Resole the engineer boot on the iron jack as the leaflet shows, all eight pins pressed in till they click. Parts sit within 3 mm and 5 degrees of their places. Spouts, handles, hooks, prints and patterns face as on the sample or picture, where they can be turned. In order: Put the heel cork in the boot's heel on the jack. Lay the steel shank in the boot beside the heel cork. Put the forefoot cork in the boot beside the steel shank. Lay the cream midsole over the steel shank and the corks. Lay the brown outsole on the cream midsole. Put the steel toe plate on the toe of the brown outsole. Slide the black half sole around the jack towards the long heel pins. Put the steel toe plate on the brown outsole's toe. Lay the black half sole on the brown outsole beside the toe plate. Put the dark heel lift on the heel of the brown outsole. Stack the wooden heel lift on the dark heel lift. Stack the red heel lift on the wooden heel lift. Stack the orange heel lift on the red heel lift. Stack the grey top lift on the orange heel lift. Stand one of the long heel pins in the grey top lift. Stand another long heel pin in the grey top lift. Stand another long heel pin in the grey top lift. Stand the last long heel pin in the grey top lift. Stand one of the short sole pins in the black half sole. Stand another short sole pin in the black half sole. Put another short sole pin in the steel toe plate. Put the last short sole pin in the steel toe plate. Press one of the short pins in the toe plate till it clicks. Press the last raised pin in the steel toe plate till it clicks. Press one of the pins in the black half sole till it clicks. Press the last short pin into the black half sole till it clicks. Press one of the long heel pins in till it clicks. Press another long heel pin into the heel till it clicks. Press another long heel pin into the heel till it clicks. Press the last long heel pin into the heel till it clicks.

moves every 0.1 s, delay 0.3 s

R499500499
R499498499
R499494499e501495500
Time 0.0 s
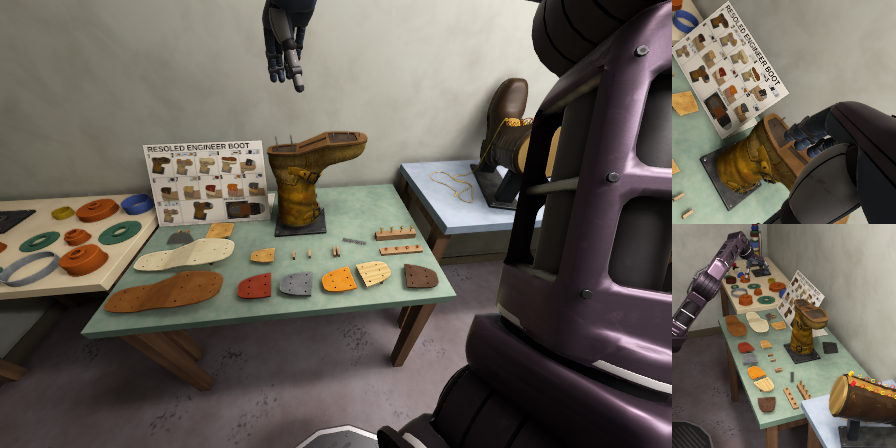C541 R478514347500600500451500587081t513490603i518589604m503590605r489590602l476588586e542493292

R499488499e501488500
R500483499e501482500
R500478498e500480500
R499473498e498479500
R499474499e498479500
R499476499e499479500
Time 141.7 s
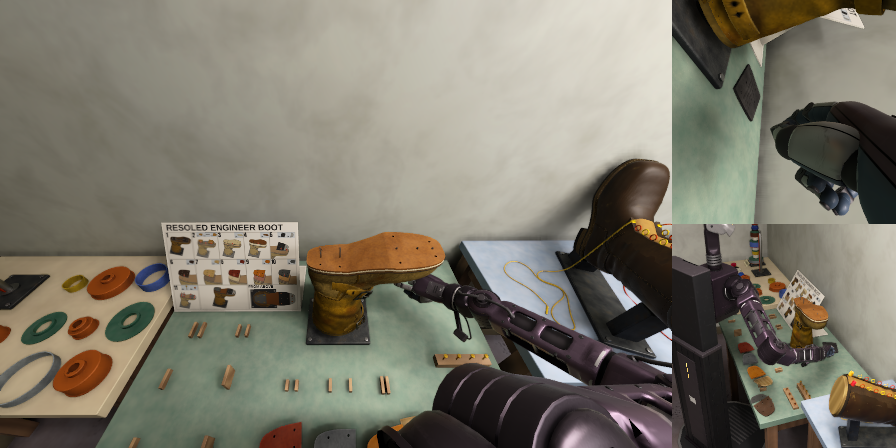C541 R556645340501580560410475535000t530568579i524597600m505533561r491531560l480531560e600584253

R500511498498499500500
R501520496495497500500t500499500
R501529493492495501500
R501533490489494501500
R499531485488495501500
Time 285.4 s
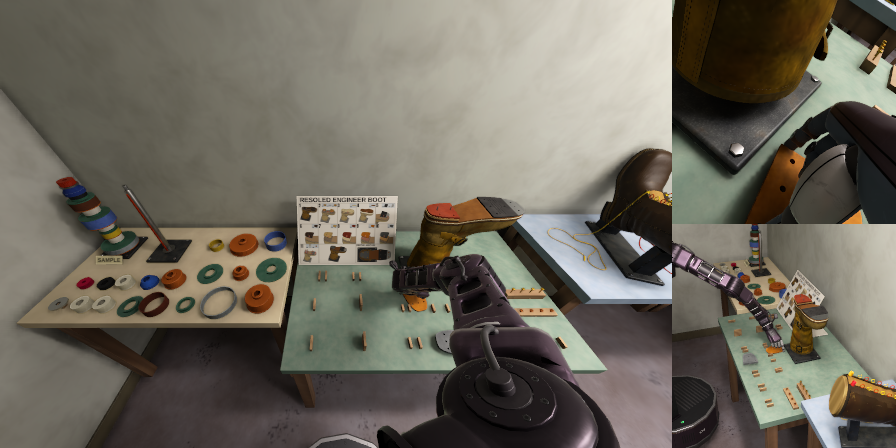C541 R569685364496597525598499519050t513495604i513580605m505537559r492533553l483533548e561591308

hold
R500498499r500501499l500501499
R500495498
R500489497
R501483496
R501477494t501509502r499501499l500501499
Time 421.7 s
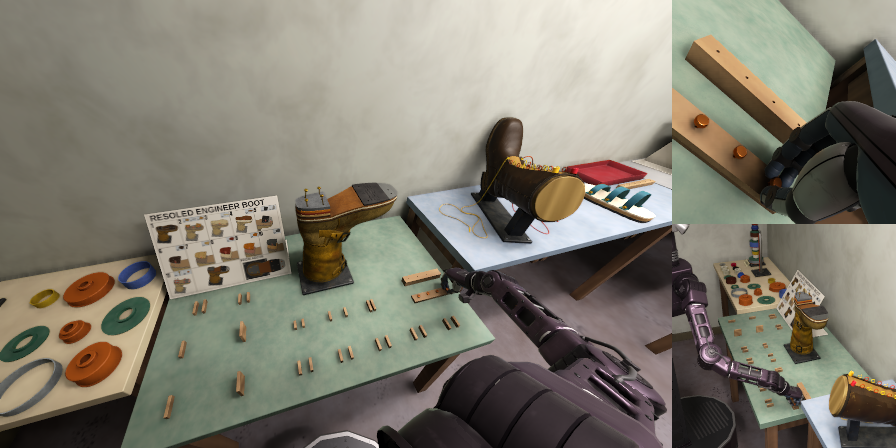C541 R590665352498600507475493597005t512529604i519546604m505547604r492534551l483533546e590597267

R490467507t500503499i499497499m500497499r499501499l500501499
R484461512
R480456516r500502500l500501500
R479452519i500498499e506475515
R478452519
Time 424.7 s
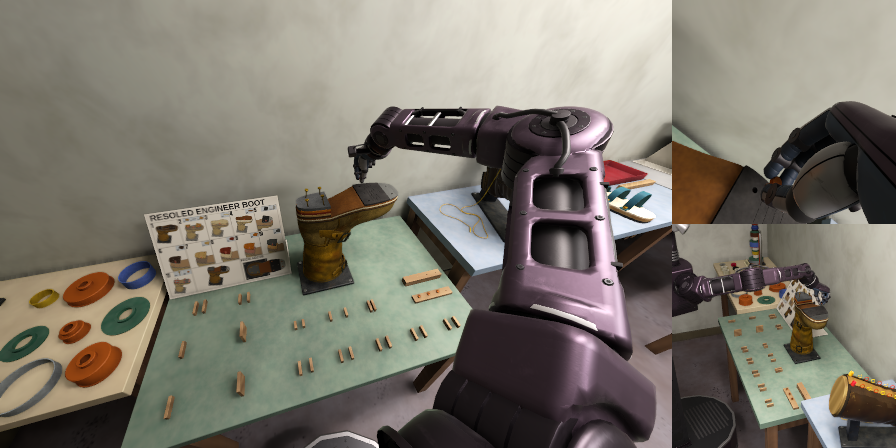C541 R515580390499600506475493597003t513530604i519545605m505546604r492536548l482535544e563529311

Rl500500501
hold
R500499498
hold
hold
R500499499
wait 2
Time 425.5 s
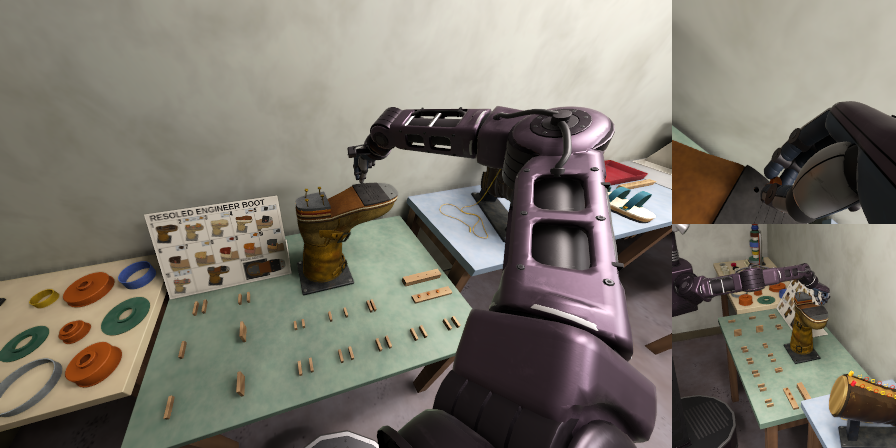C541 R515580390499600507475493597003t513530604i519545605m505546604r492536549l482535545e563529311

R499503499
R498507499t499504499
R498508499
R499507499
R499505498
hold
Rt501506499i500498500
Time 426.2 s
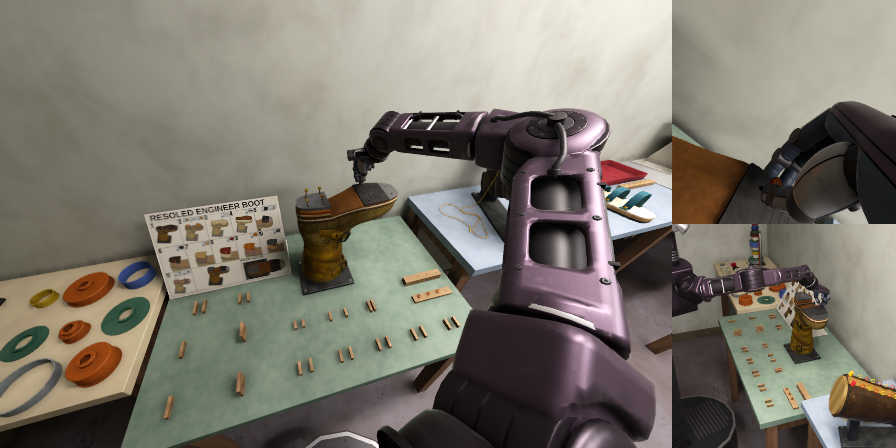C541 R515582390499600507475493597003t512530604i519545605m505546604r492536549l482535545e563529312

R500499499
hold
hold
R499501499t500503499r500499501
R499502499i500498499m501499499
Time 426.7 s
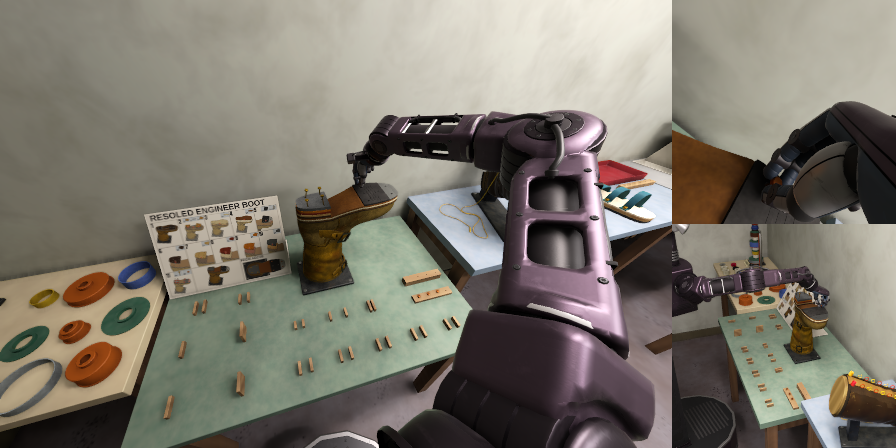C541 R515584390499600507475493597003t512530605i520545605m505546604r492536549l482535545e563530312

Rt500502499i500499499r500499502l501499501
hold
Rt501504499m500499500r500500502l500499502
Rt501507498i499498500m499498500r500500501l500500501
Rt501508497i499497499m499497499r500501499l500501499
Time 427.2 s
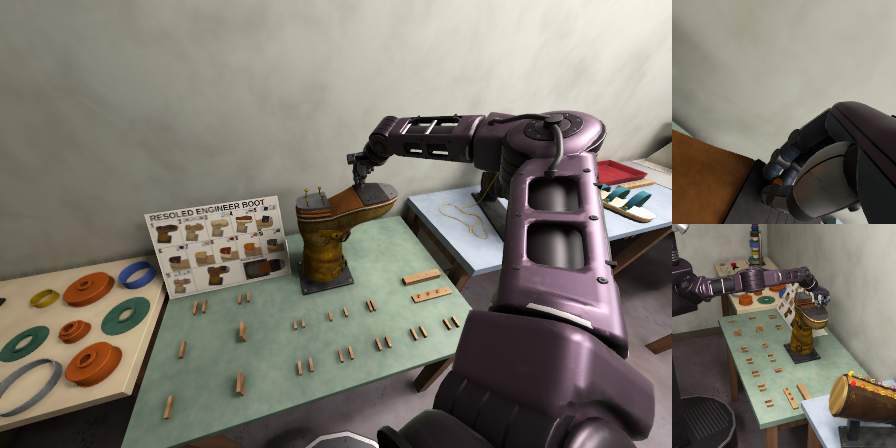C541 R515584390499600507475493597003t512529605i520544605m505546604r492535550l482534545e562530312

Rt501508497r500500498
Ri499496498m500496498
Rr500500498l500501498
R499500499
hold
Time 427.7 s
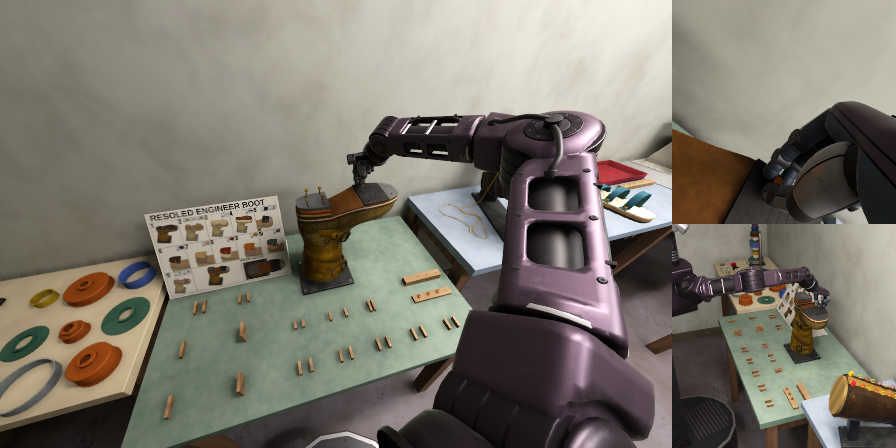C541 R515584390499600507475493597002t513531604i520545605m505546604r492535550l482534545e562530312

Rr500501499l500500499
R500500499
hold
hold
R499501499
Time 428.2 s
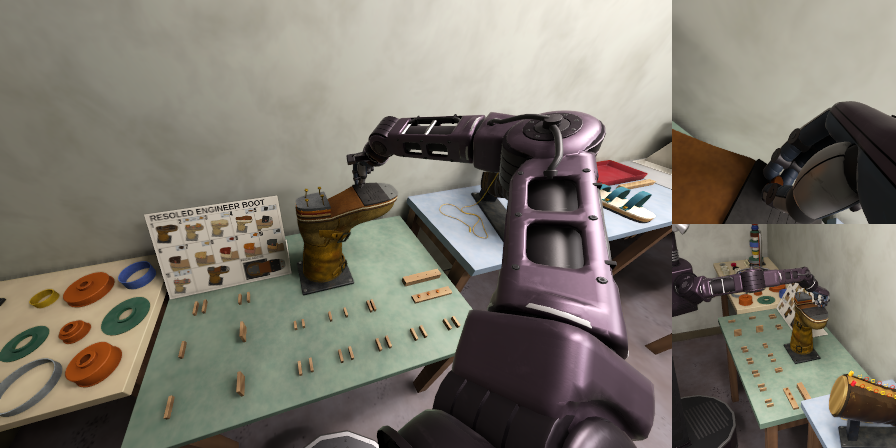C541 R515584390499600507475493597002t513531604i519545605m505546604r492535548l482535543e562530312

hold
hold
hold
Rt500504499i500498499m500498499
Rt500499500i500499500m500499500
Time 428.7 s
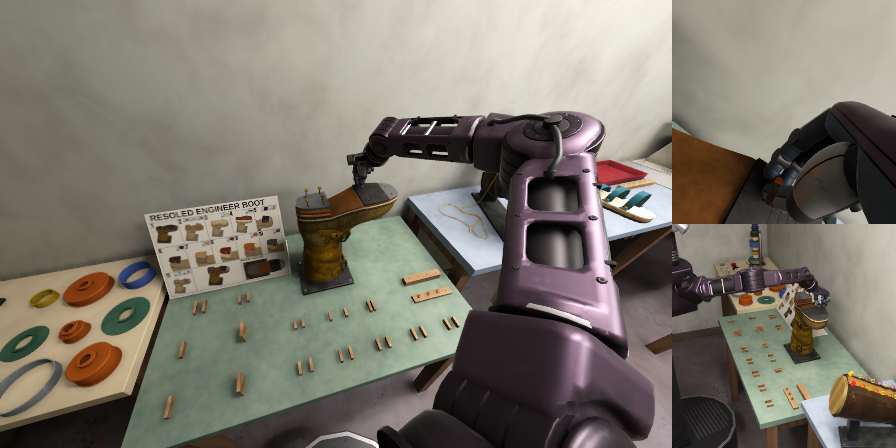C541 R515584390499600507475493597002t513531604i519544604m505546604r492536548l481535543e562530312

Rt500498500i500502500m500502500
Rt500496500i500504500m500505500
Rt500496500i500505500m500505500
Rt500496500
Rt500495500
